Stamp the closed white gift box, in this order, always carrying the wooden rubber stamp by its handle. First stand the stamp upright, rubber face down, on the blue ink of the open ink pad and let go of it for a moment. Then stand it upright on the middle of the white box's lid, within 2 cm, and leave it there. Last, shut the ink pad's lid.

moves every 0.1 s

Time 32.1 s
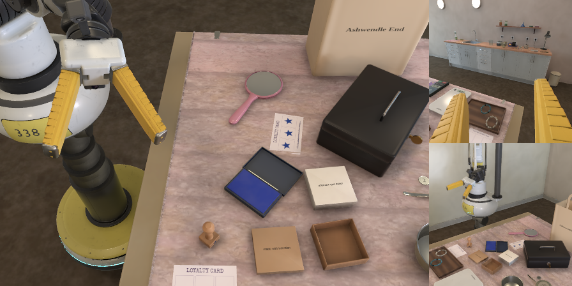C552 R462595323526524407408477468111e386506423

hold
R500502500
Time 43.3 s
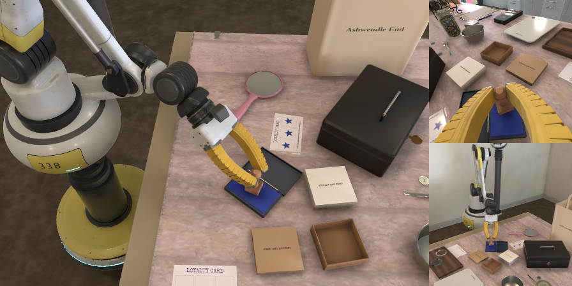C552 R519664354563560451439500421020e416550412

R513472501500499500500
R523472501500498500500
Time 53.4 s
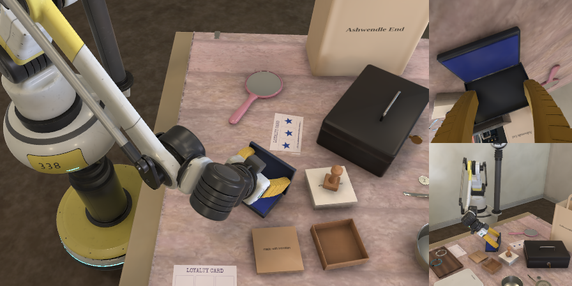C552 R525671363543566562429483568083e431570382

R499499499506500496500
R499500499
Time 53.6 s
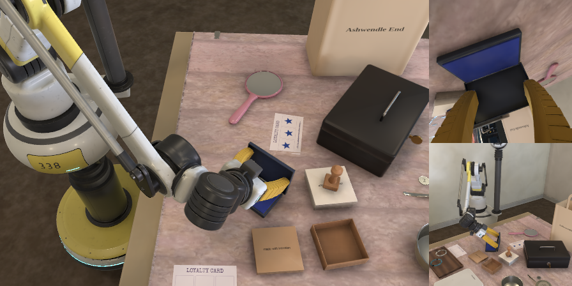C552 R524671363546561564428483567083e431571381

hold
hold
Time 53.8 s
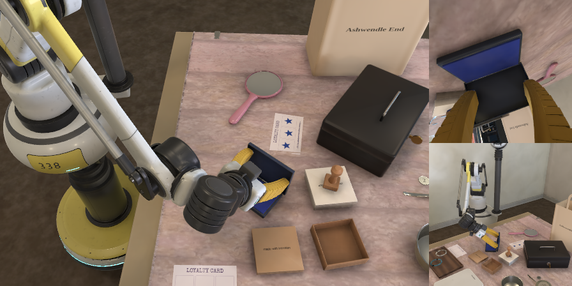C552 R524671363546561565428483567083e431572380

R500500500500500500490
R500500500500500500490
R500500500500500500490
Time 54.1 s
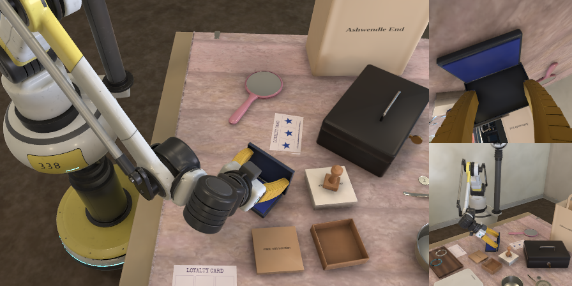C552 R524671363546561565428483567083e431572380

hold
R500500500500500500460
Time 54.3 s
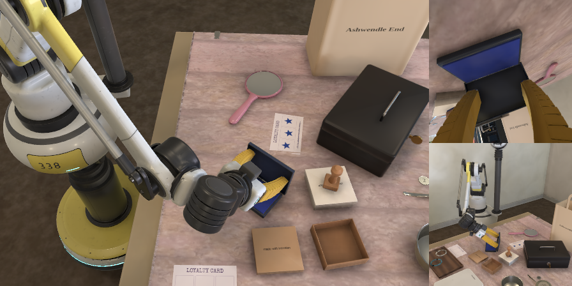C552 R524671363546561565428483567074e431572380

R500500500500500500460
R500500500500500500470
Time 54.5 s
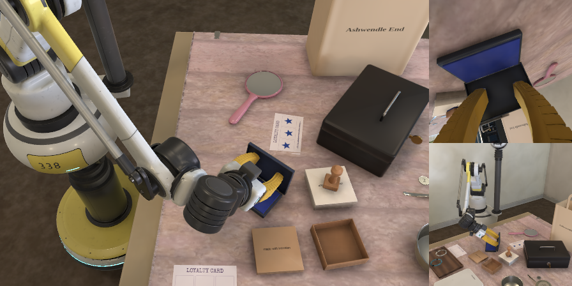C552 R524671363546561565428483567036e431572380

hold
hold
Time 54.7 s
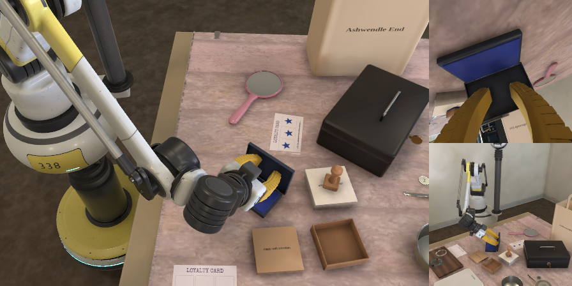C552 R524671363546561565428483567035e431572380

hold
hold
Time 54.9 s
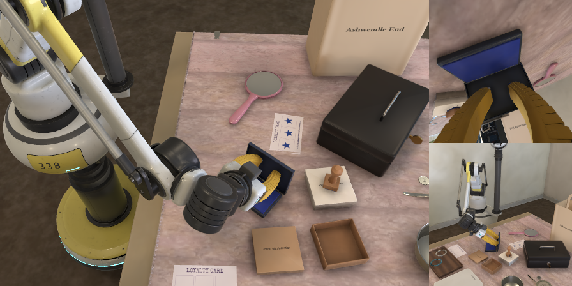C552 R524671363546561565428483567031e431572380

hold
R500499500
R497495496498500501500
